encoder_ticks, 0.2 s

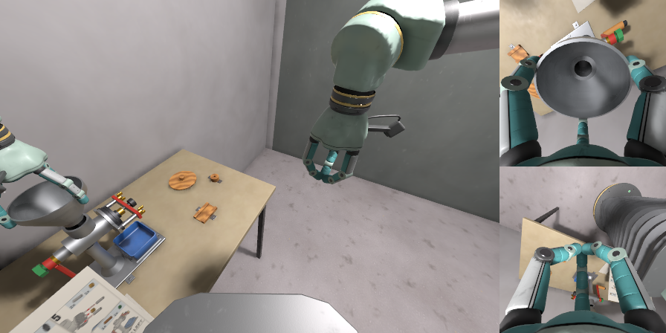R joints 138 34 -118 114 -81 93 73, 402 -151 1199, 0 0 -100, -83 56 0, 1, tips 0 -10 145, 7 2 144, -7 2 144. L joints 136 77 -122 105 -121 124 134, 388 471 1130, 0 0 -100, -87 49 0, 129, tips 0 73 148, 62 -36 148, -63 -36 148. Torso joints 424. Base. Camera 110 3 1469, 76 1 -65, 1 -100 0
3616,2431,709,3344,1122,3107,2876,1,0,-10,145,7,2,144,-7,2,144,3590,2924,663,3247,676,3459,3572,129,0,73,148,62,-36,148,-63,-36,148,424,0,0,2048

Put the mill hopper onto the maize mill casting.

3616,2431,709,3345,1122,3107,2876,0,0,-7,143,4,1,142,-3,1,142,3580,2926,663,3248,677,3451,3577,114,-1,48,150,31,-15,150,-29,-13,149,425,0,0,2048
